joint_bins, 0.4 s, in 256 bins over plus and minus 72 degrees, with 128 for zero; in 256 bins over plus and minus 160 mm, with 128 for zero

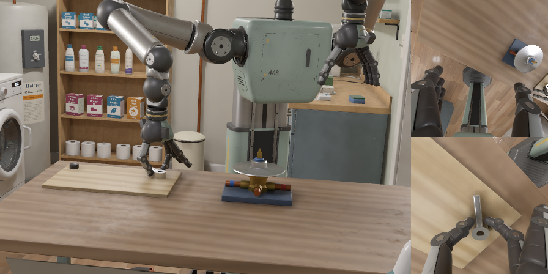R joints 4 107 -22 124 -66 5 11, 337 -481 909, -1 1 -100, -34 94 1, 17, tips 0 -18 145, 23 99 132, 0 16 147, -23 98 134. L joints 143 2 -122 84 -68 55 -102, 517 0 1192, 0 0 -100, 0 -100 0, 126, tips 0 76 145, 23 -74 147, 0 -74 147, -23 -74 147. Torso joints 723. Base. Camera 1984 -813 1393, -94 27 -22, 27 96 4

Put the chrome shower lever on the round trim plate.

128 128 128 128 128 128 128 0 128 133 127 128 128 128 128 121 126 128 128 128 128 128 128 128 128 128 128 255 128 128 128 128 128 128 128 128 128 128 128 128 128 128 128 128
